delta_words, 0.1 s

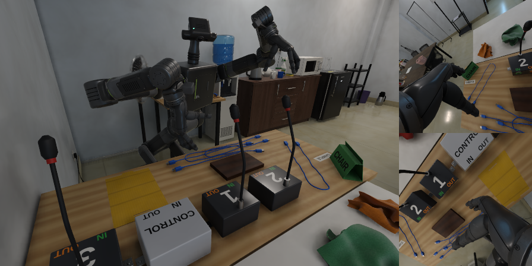R 6 267 614, 70 55 46, -42 83 -35, 96, tips 15 -12 123, 21 106 124, 4 106 125, -13 107 122, -28 104 102. L 335 95 871, 0 100 0, -81 0 58, 96, tips 15 12 123, 21 -106 124, 4 -106 125, -13 -107 122, -28 -104 102. Base. Camera 1269, 0 40 91, 100 0 0

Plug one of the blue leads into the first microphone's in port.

R left 17 down 25 away 7 tipaway 7 cw 15 tipleft 8 L right 0 B500500500
